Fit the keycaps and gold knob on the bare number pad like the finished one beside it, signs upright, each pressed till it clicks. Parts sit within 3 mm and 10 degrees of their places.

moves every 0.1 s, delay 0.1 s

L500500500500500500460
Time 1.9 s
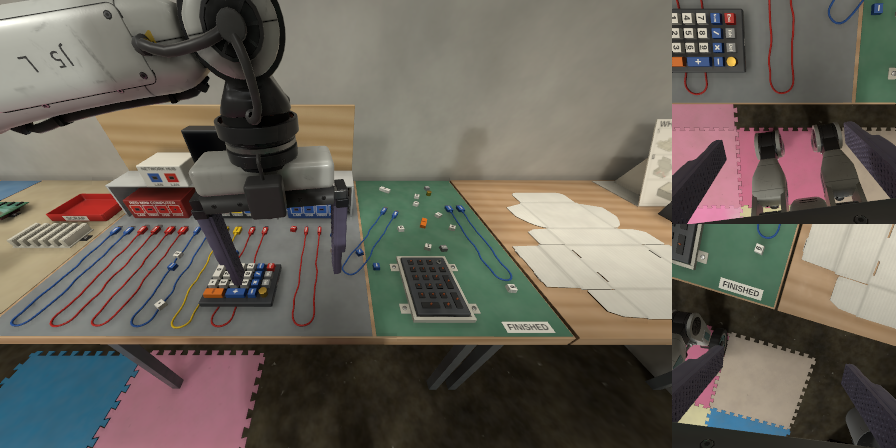C539 R630552295500600500599500515128e625498221 L481565301500600500599500515128e410510280 E492539

L497500499500500500460
L493501498500500500460
L486502496
L477503494
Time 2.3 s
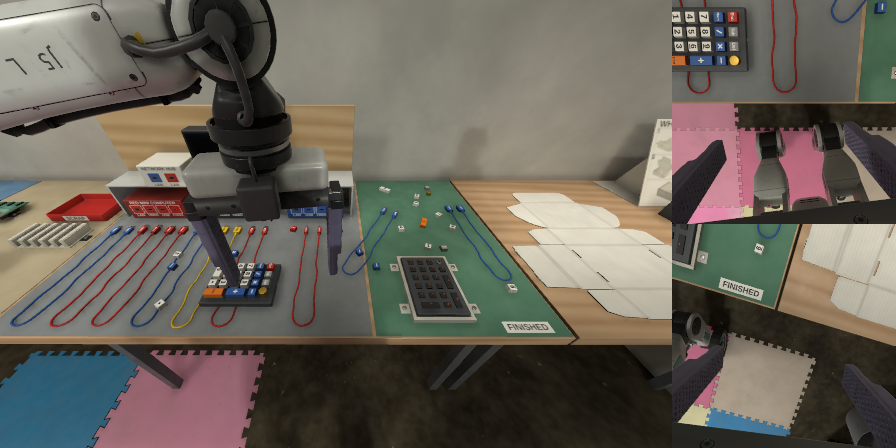C539 R630552295499600500599501515128e625498221 L479565301500600500599500515120e409510279 E492539

L466503490500500500460
L456504487500500500460
L447506485500500500461
L441508483e453513462
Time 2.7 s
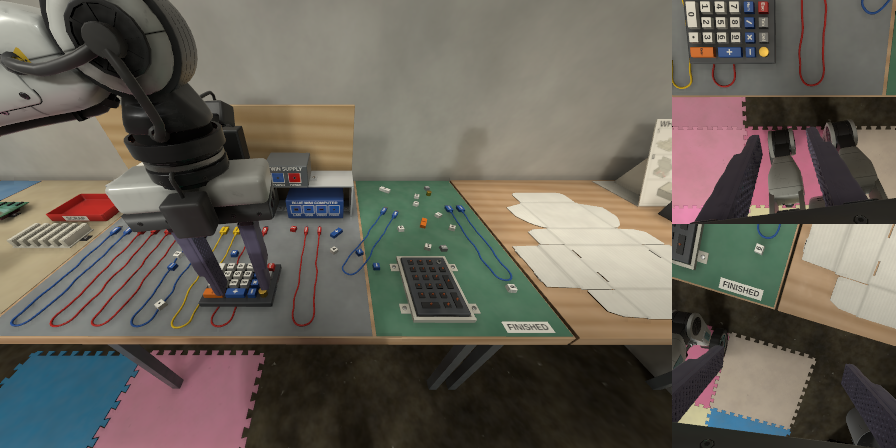C539 R630552295499600500599501515128e625498221 L463567296500600501599499515038e395513273 E492539

L438508482e454515455
L437509482499500501500e458517451
L437511482e463519447
L438514482
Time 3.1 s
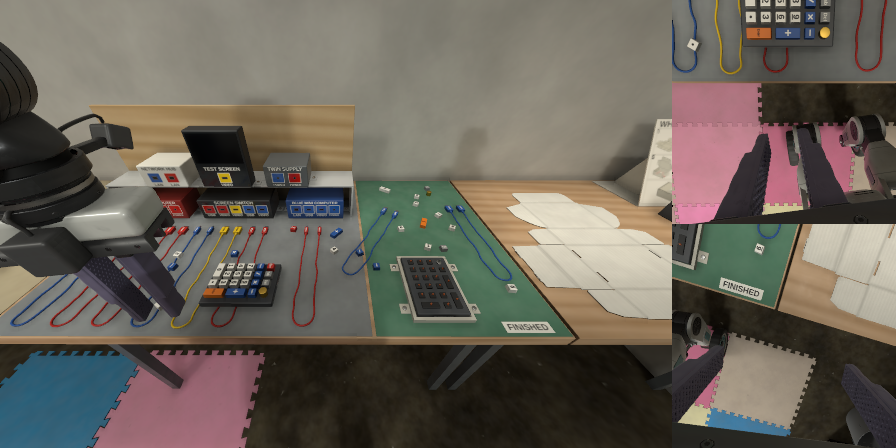C539 R630552295499600500599501515128e625498221 L436571288501600501599499515030e375521253 E492539

L442517483
L449519486
L460521489
L472522492
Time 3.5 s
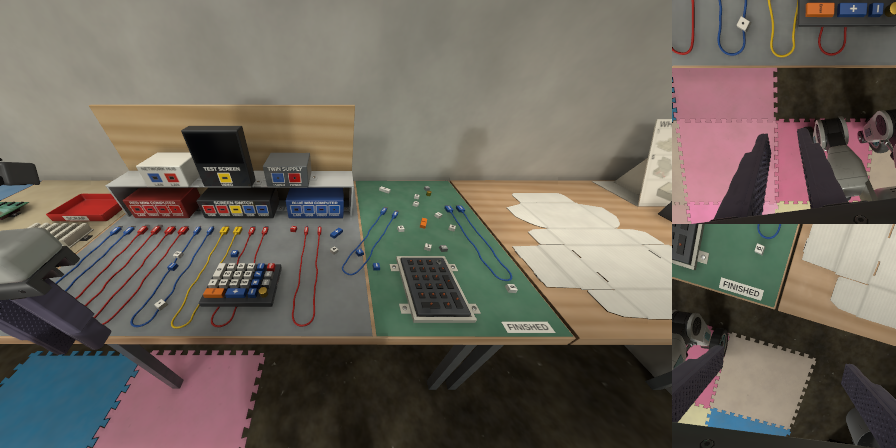C539 R630552295499600500599501515128e625498221 L414577282501600500599499515030e364530230 E492539

L484519496
L493514499
L498508500
hold
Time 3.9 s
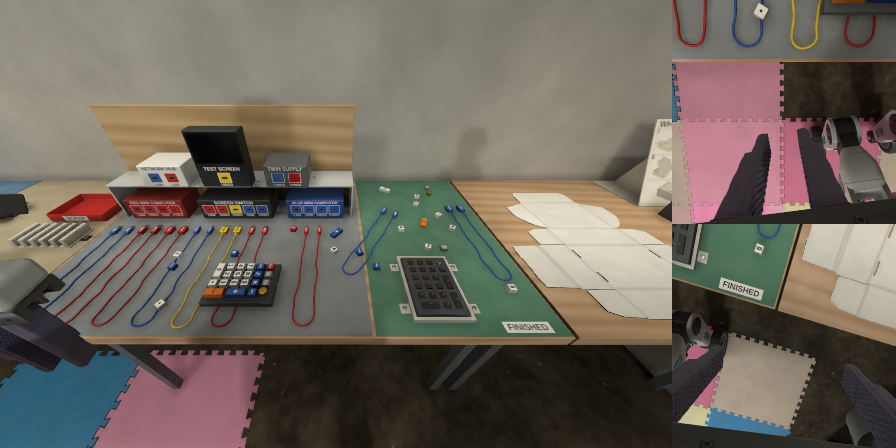C539 R630552295499600500599501515128e625498221 L406586280500600500599500515030e362534221 E492539

L500501500
L500500500
hold
L501497501
L503494502
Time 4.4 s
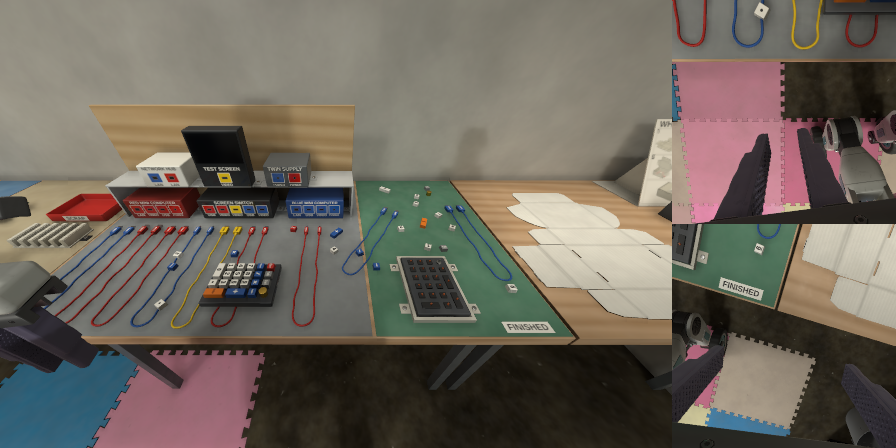C539 R630552295500600500599500515128e625498221 L406586280500600500599500515030e362534221 E492539

L510490507
L518488513500501500500
L529489520e508487537
L538491526500501500500
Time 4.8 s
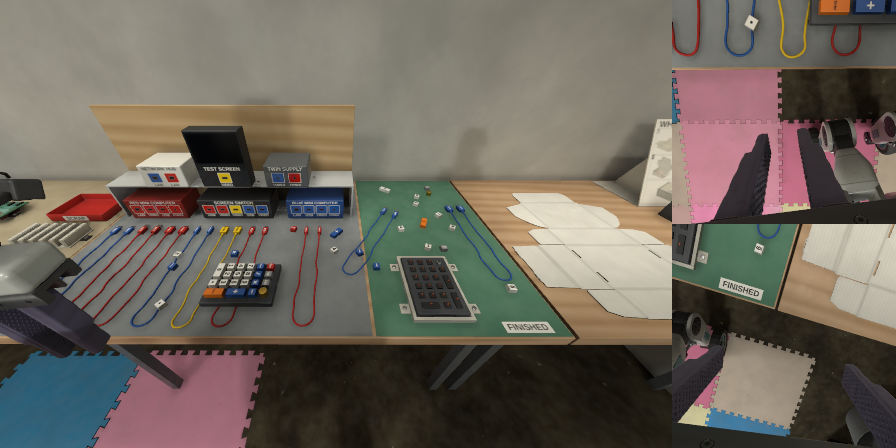C539 R630552295500600500599500515128e625498221 L412582284500600500599500514030e363533227 E492539

L546494532
L552497536500502500500
L554500538
L554504538501502499500e538492552
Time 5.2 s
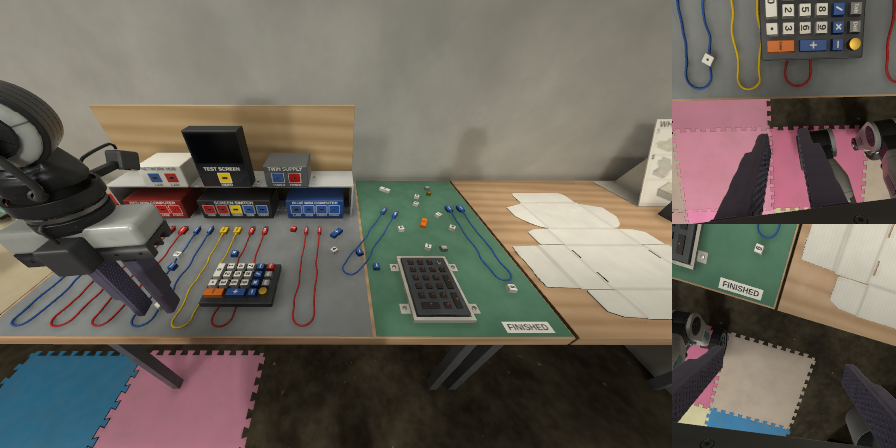C539 R630552295500600500599500515128e625498221 L429580296499600499599501512030e372527251 E492539

L551508536e539493544
L547511533501501499500e538499538
L539514527501501499500
L528517521
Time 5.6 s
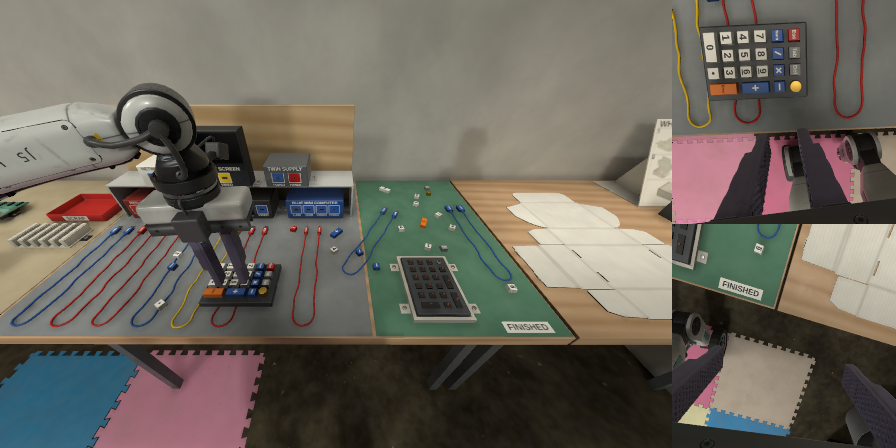C539 R630552295500600500599500515128e625498221 L452582311500600499599501510030e389524272 E492539

L517517513501501500500
L508513506501501500500
L503508502
L500503501
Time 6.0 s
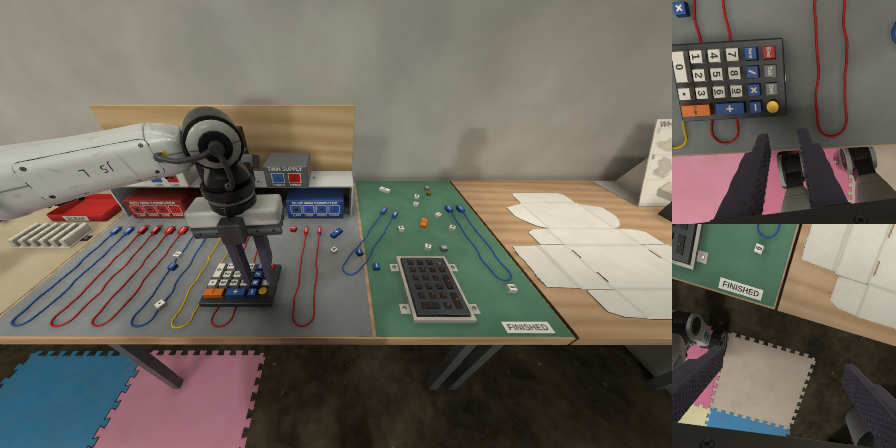C539 R630553295500600500599500515128e625498221 L461590318499600500600501509030e397527278 E492539

hold
hold
hold
B500500498
B500500492
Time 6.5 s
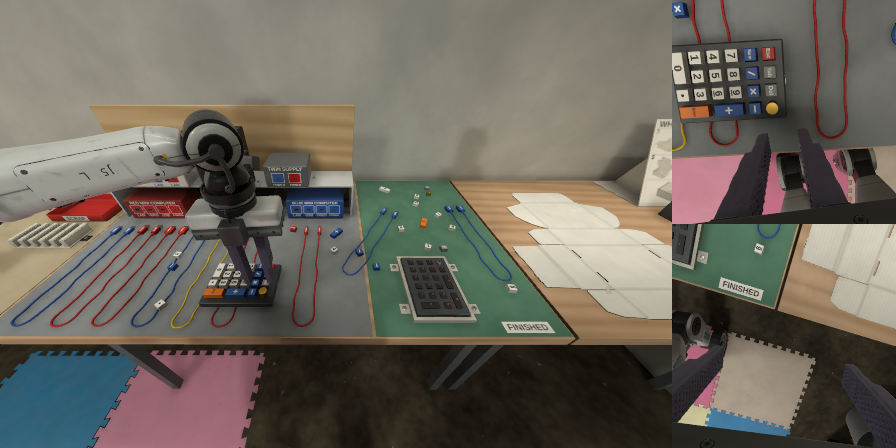C539 R630552295500600500599500515128e625498221 L461590318500600500600500509030e397528278 E492539

B500500484
L500500500 B500500475
R501500499 B500500468
L501500500 B500500460
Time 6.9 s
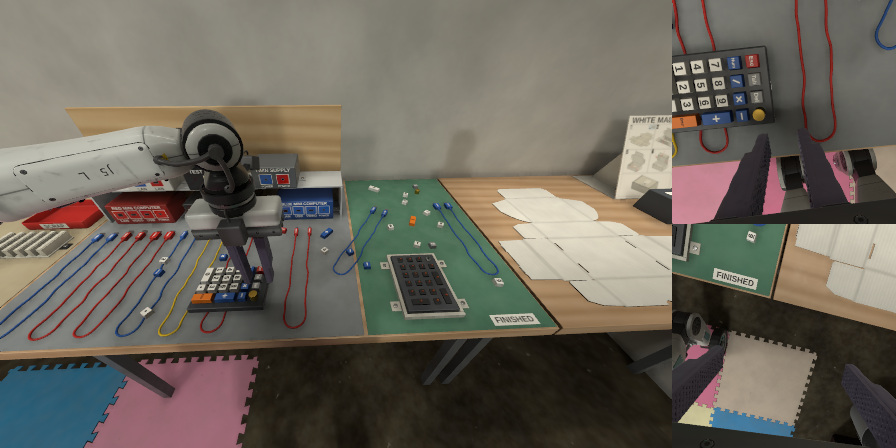C539 R630552295500600500599500515128e625498223 L461590318500600500600500509030e396528277 E492539

B500500453
B500500447
B500500441
R500500499 B500500435
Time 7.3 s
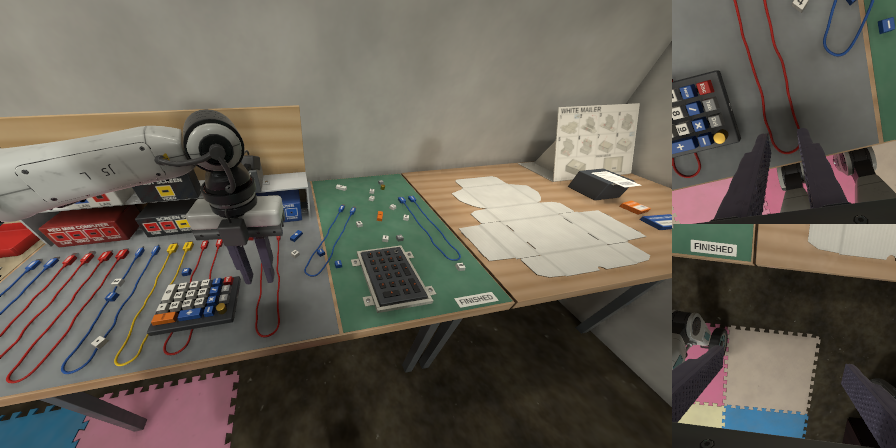C539 R630553295499600500599501515128e624498223 L461590318500600500600500509030e396528276 E492539

B500500430
L501500500 B500500427
B500500423
B500500420
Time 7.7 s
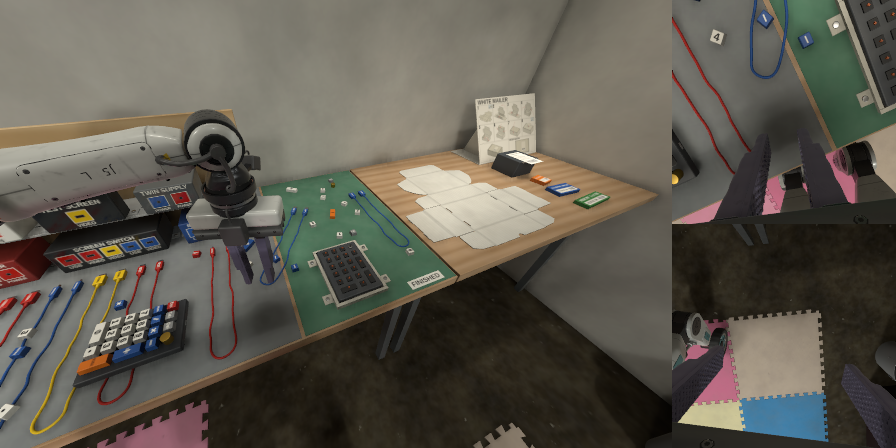C539 R630553294499600500599501515128e625499220 L461590318500600500600500509030e397528278 E492539

B500500419
B500500418
B500500418
R501500499 B500500418
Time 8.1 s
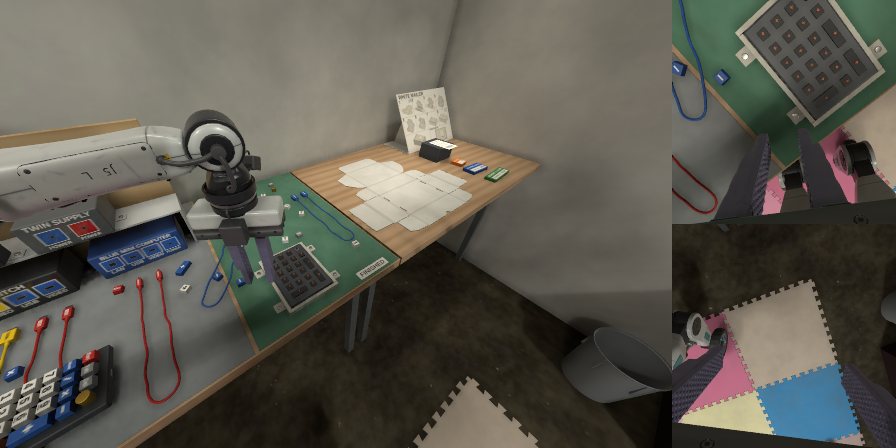C539 R630553294499600500599501515128e624499224 L461590318500600500600500509030e395528275 E492539

B500500420
R500500500 B500500422
B500500425
B500500429
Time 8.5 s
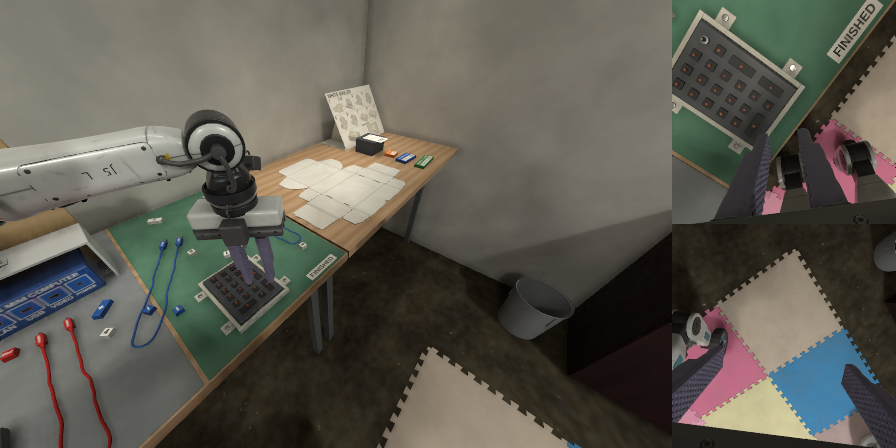C539 R631553294499600500599501515128e624499224 L461590318500600500600500509030e396528275 E492539

B500500433
B500500439
B500500445
L499500500 B500500451
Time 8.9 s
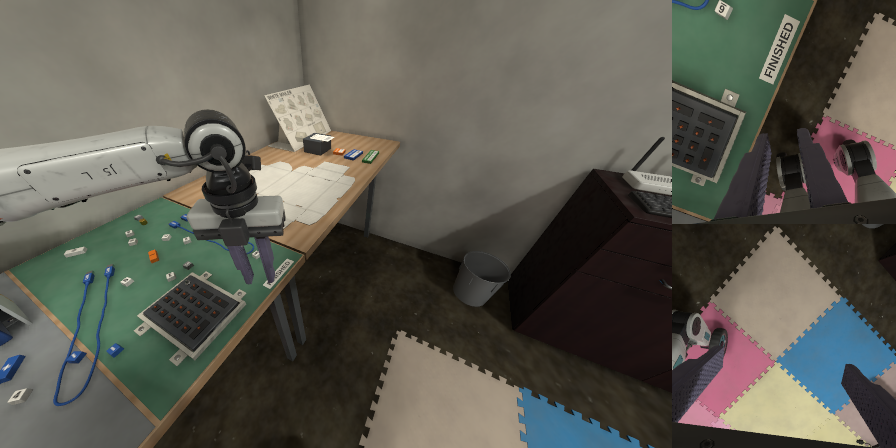C539 R630553294499600500599501515128e624499223 L461590318500600500600500509030e396528276 E492539

R499500501 B500500457
B500500465
B500500473
B500500480
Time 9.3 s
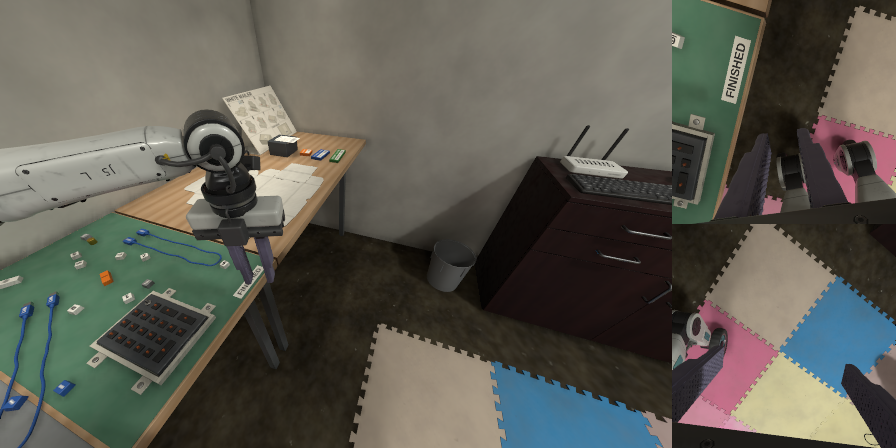C539 R630553295499600500599501515128e625499222 L461590318500600500600500509030e397528277 E492539

L499500500 B500500488
R499500501 B501500496
B508500500
B521500501
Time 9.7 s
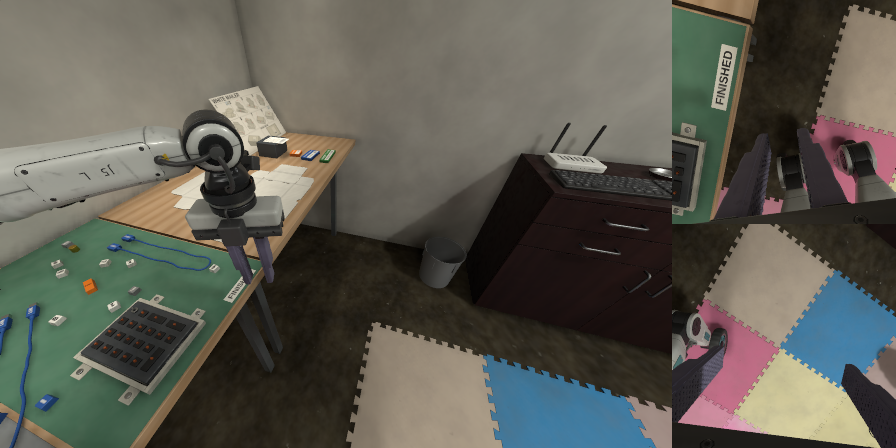C539 R630553295499600500599501515128e625499221 L461590318500600500600500509030e397528278 E492539

B534500500
B545500500
R500500501 B553500500
B559500500
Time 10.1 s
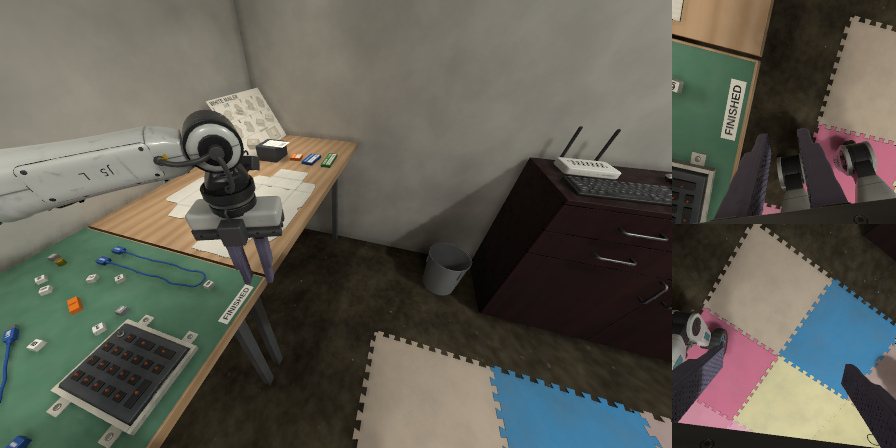C539 R630553295499600500599500515128e625499221 L461590318500600500600500509030e397528278 E492539

B562500499
B563500499
B561500500
B555500500
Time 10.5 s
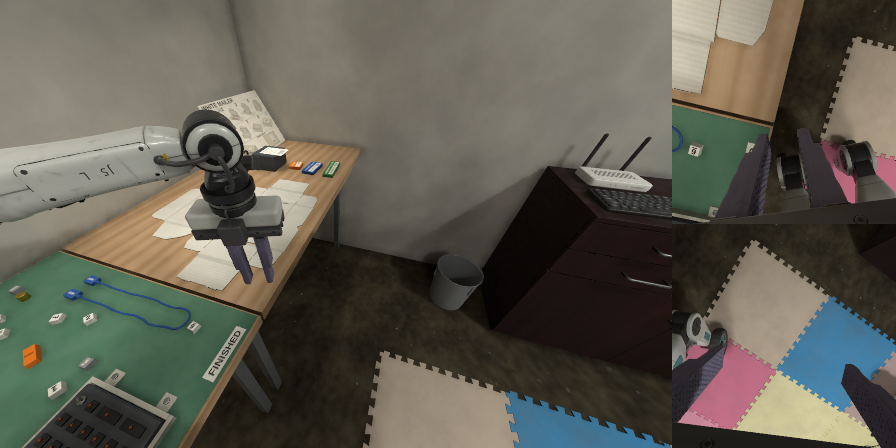C539 R630553295500600500599500515128e625498217 L461590318500600500600500509030e398528275 E492539

B548500500
B538500500
B527500500
B514500500
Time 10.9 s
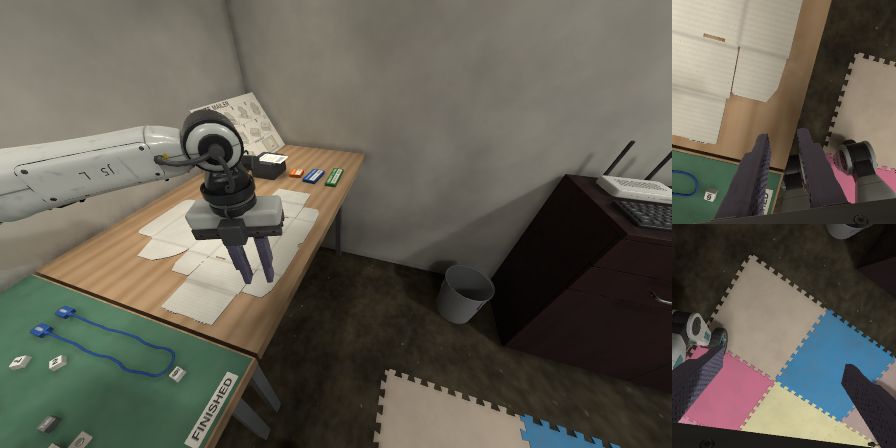C539 R630553295500600500599500515128e625498219 L461590318500600500600500509030e397528276 E492539

B503500502
B499500507
B499500515
R500500501 B500500525
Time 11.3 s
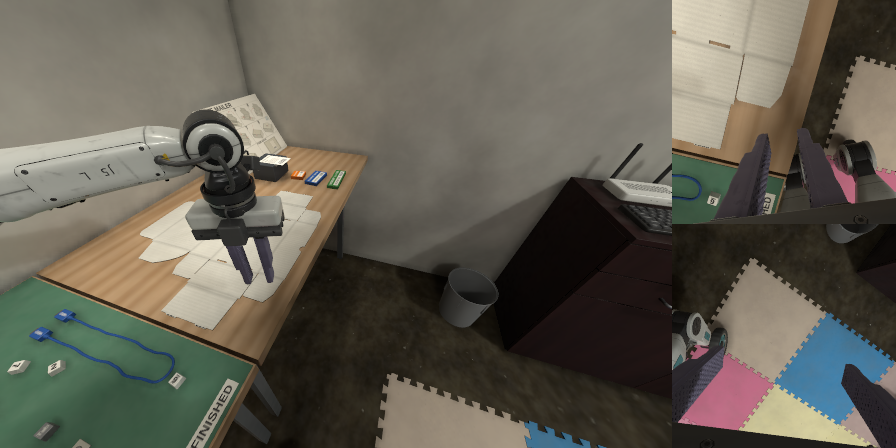C539 R630552295499600500599501515128e625499221 L461590318500600500600500509030e397528279 E492539

B500500533
R499500501 L499500499 B501500540
R499500501 B501500548
B500500555
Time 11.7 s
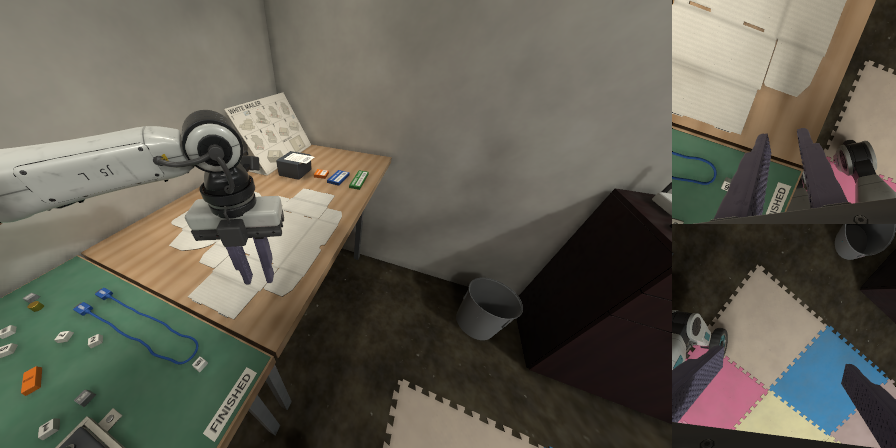C539 R630553295499600500599501515128e625498219 L460590318500600500600500509030e398528280 E492539

L499500500 B500500560
B500500565
R500500501 B500500571
B500500575
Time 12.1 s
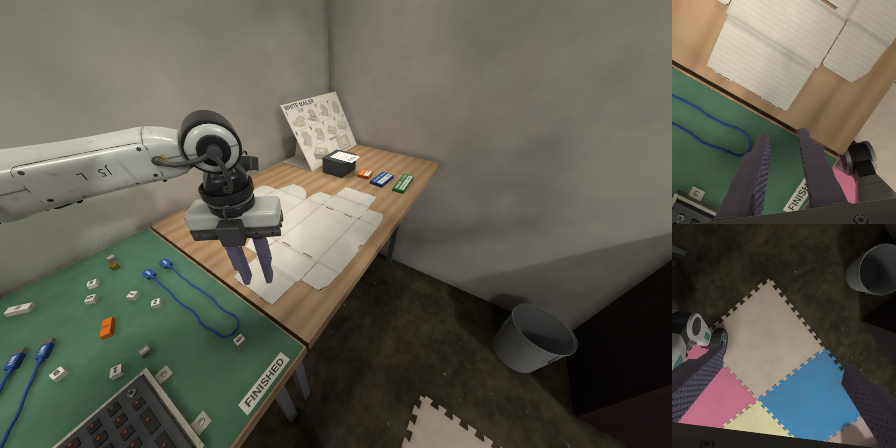C539 R630553295500600500599501515128e625498218 L460590318500600500600500509030e398528281 E492539

B500500578
B500500580
B500500582
B500500582
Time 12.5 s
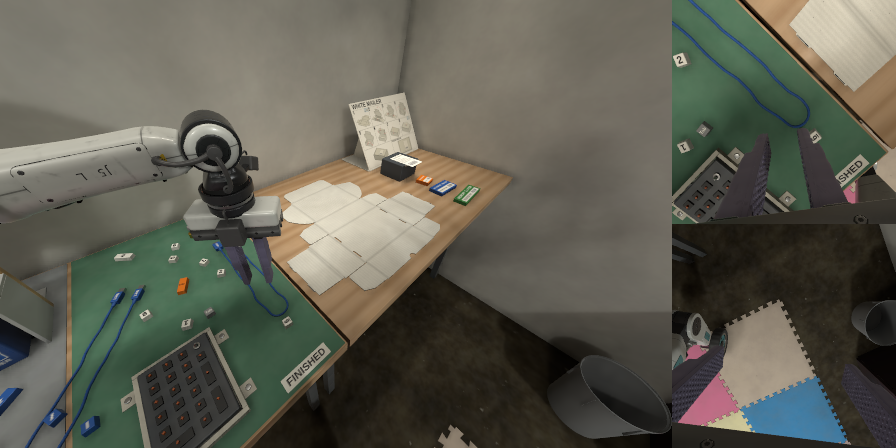C539 R630553295500600500599501515128e625498222 L460590318500600500600500509030e397528278 E492539

R499500500 B500500582
B500500580
B500500578
B500500575
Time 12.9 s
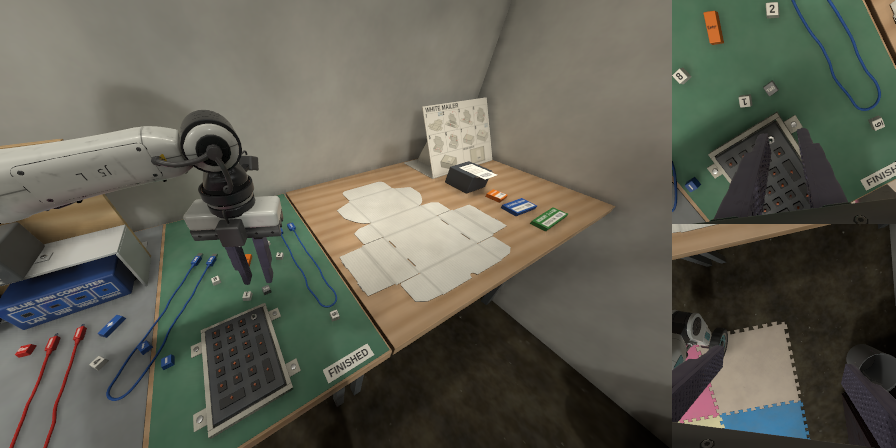C539 R630553295500600500599500515128e625498218 L460590318500600500600500509030e399528281 E492539

B500500572
B500500568
B500500562
R501500500 B500500556
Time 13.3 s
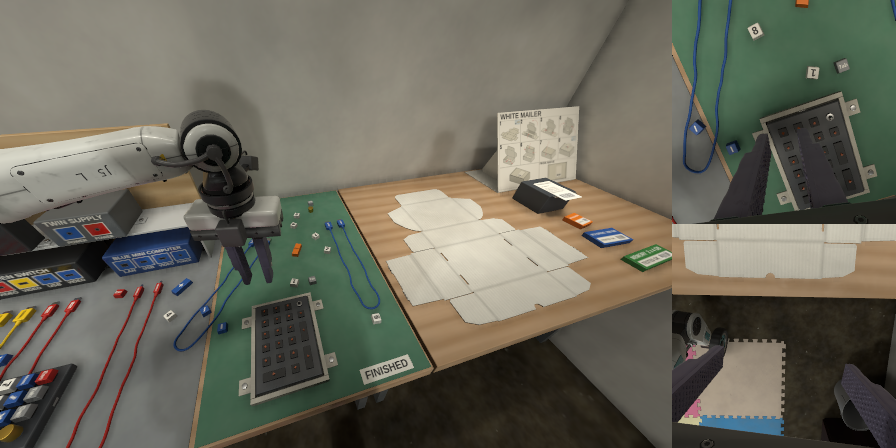C539 R630553295500600500599500515128e625498219 L460590318500600500600500509030e398528280 E492539

B500500549
R501500499 B500500542
B500500535
B500500527
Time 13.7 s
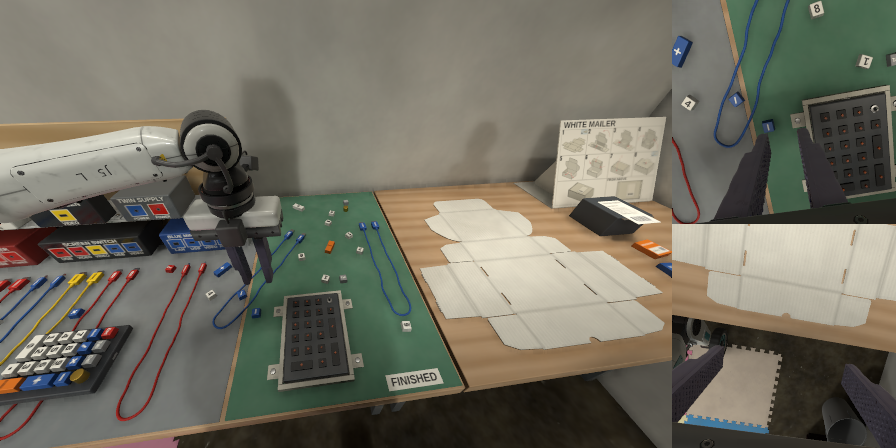C539 R630553295500600500599500515128e625498220 L460590318500600500600500509030e398528279 E492539

L501500500 B500500519
B500500510
R501500499 L501500501
hold
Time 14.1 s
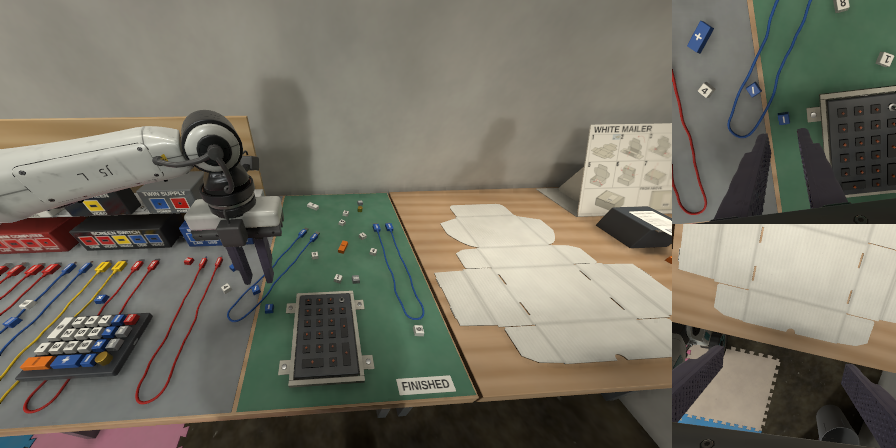C539 R630553295500600500599500515128e625498221 L460590318500600500600500509030e397528278 E492539

hold
hold
L500505500500500500497
L500512500500500500497
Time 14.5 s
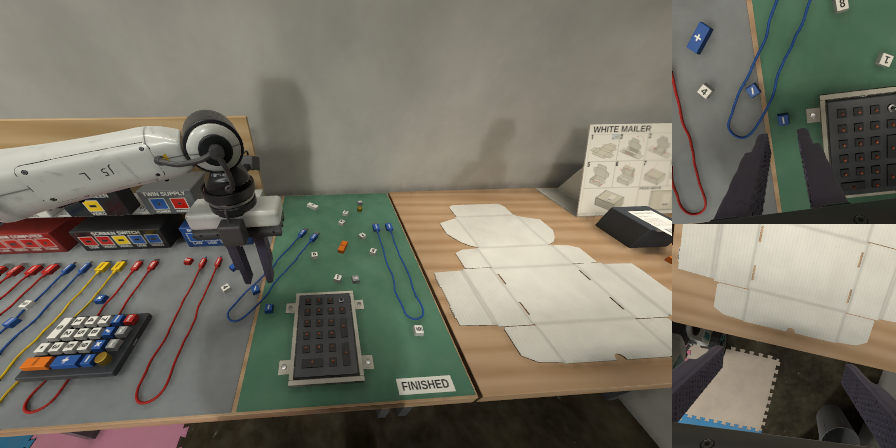C539 R630552295500600500599500515128e625499221 L461590318500600500600500509030e397528278 E492539

L500523500
L499532500
L499536500
L500535500
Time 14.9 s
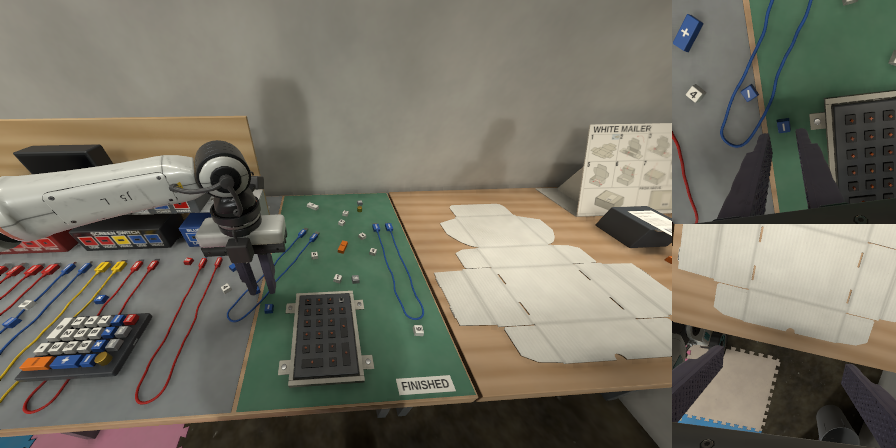C539 R630552295500600500599500515128e625499221 L460601318500600500600500509027e397532278 E492539

L500526499
L500516499
L500507500
hold
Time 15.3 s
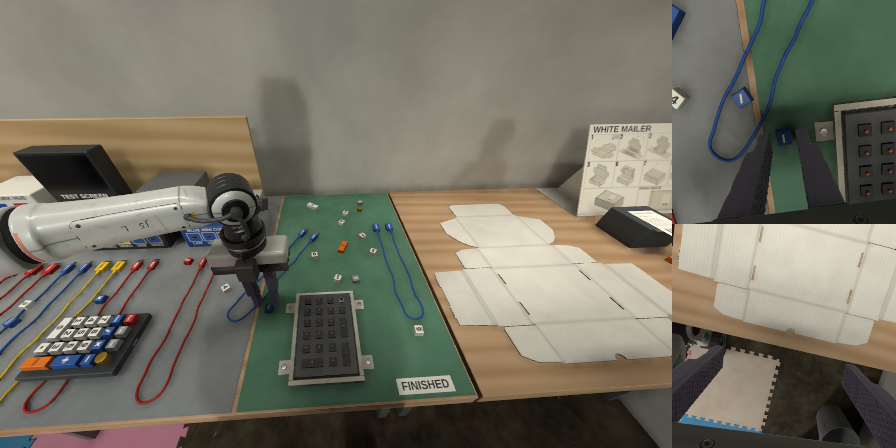C539 R630552295500600500599500515128e625499221 L460611318500600500600500509027e397538279 E492539

hold
hold
L500510500
L500519500
L500517500
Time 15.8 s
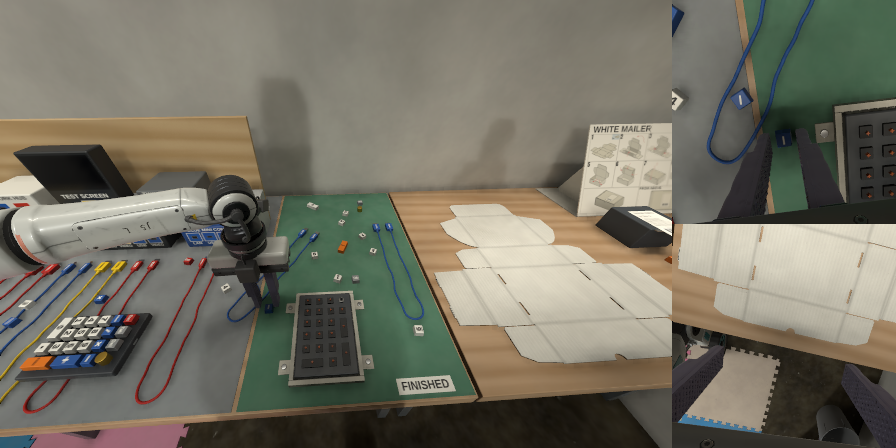C539 R630553295500600500599500515128e625499221 L460613318500600500600500509027e397539279 E492539

L499509500
hold
hold
hold
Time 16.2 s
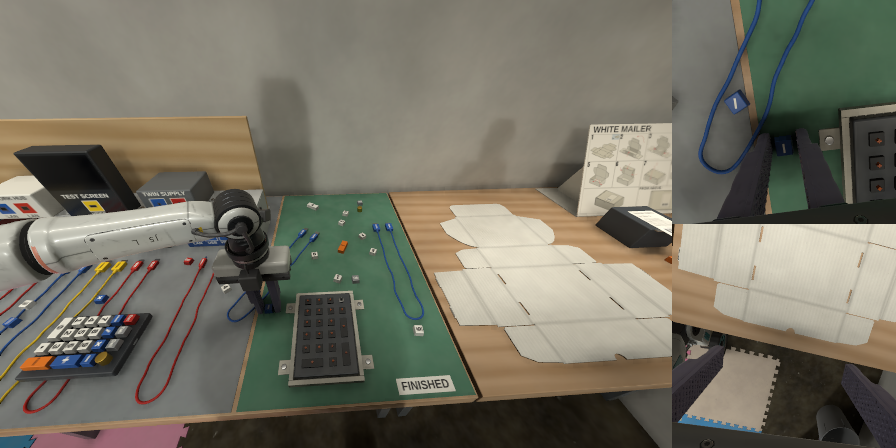C539 R630553295500600500599500515128e625499221 L460618318500600500600500509027e397541279 E492539

L500501500500500500473
hold
hold
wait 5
L500496500
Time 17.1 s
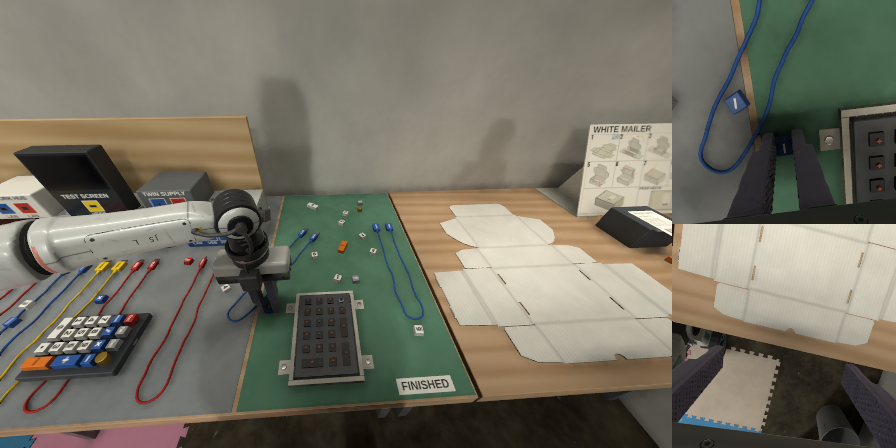C539 R630553295500600500599500515128e625499221 L460618318500600500600500509018e397541279 E492539

L500490500500499500500
L504483500500495500500
L510480499500489500500
L523479498500478500500
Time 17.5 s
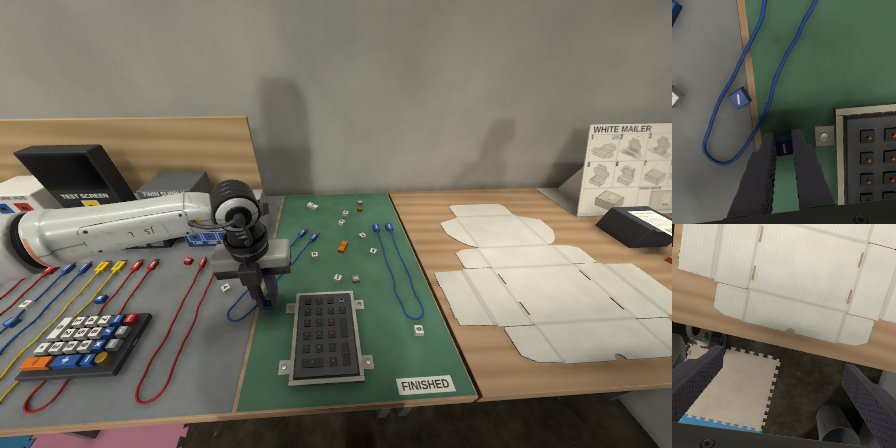C539 R630552295500600500599500515128e625499221 L461612318500600500599500514018e397540279 E492539

L535479497499468500500
L548484495499458500500e536489518
L555489495500450500500e542491518
L553495495501446500500e542495515
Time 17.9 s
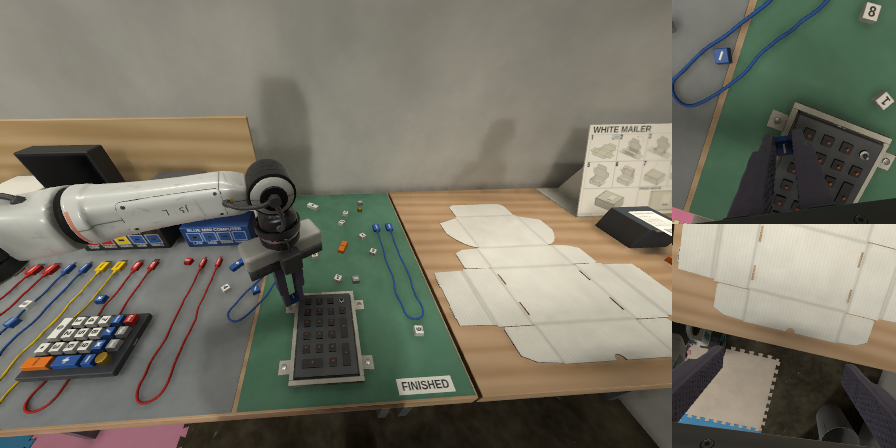C539 R630553295500600500599500515128e625499221 L478605316500600499578501563018e408536285 E492539

L547500496501446499500e538499511
L537503497500453499500e530501507
L528505497500462499500e525502505
L518506498501473499500e516502503
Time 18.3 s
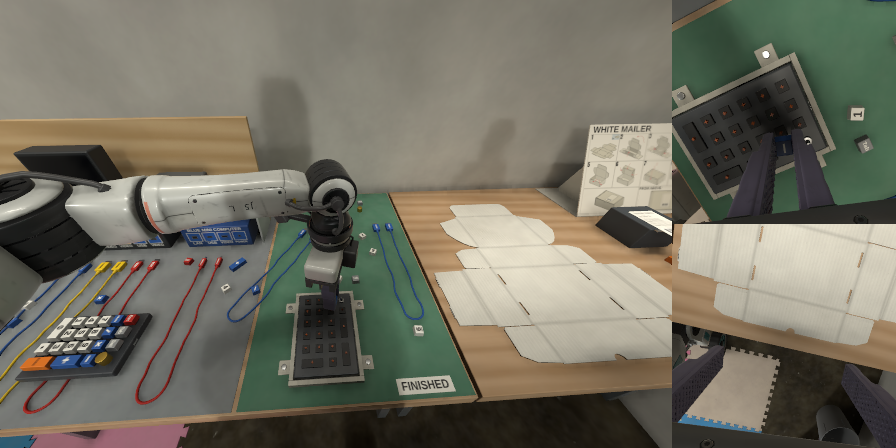C539 R630553295500600500599500515128e625499221 L497605315500600499515501599018e425534290 E492539

L510506499501484500500
L504504500500492500500
hold
hold
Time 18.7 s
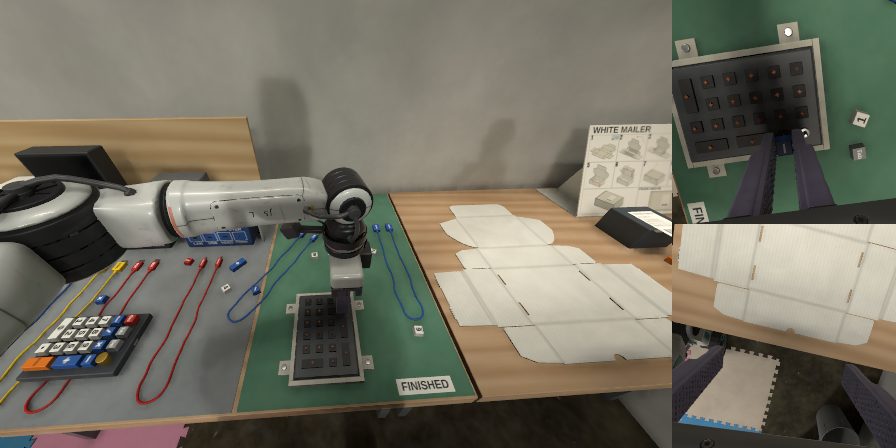C539 R630553295500600500599500515128e625499221 L501607314500600500494500600018e430535291 E492539

hold
L499504500
L499508500
L499509500
L500508500
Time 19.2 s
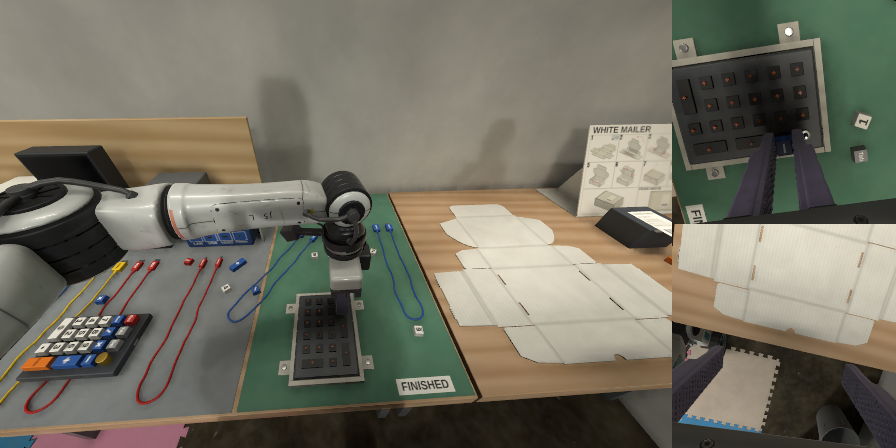C539 R630553295500600500599500515128e625499221 L501609314500600500494500600018e430536291 E492539

L500506500
L500504500500500499510
L500502500500500499504
hold
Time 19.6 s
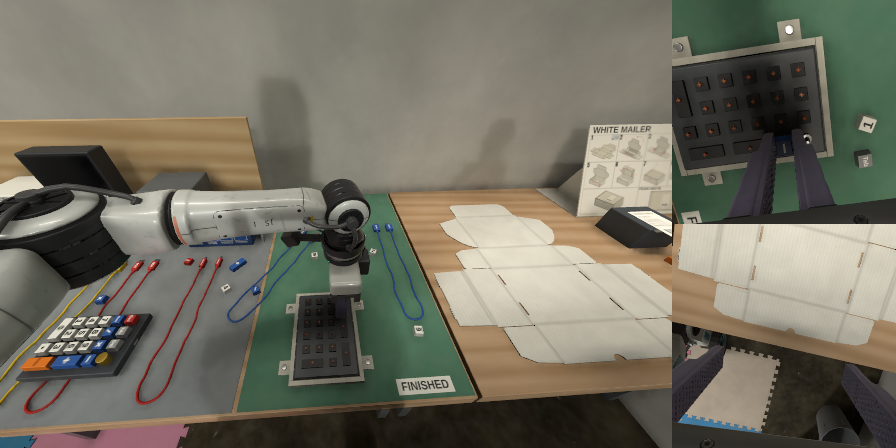C539 R630553295500600500599500515128e625499221 L501611314500600500494500600018e429538291 E492539

hold
hold
hold
hold
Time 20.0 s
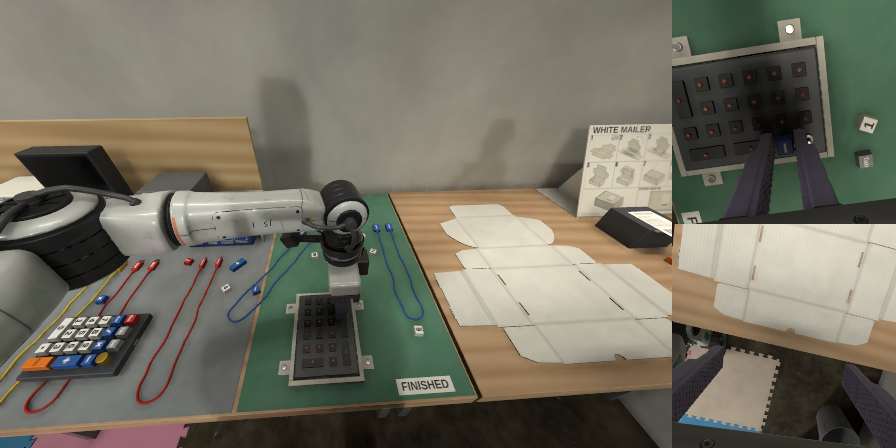C539 R630553295500600500599500515128e625499221 L501612314501600500494500600022e429538291 E492539

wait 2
L501493500
L502487500500501500486
L502490500
L501497500
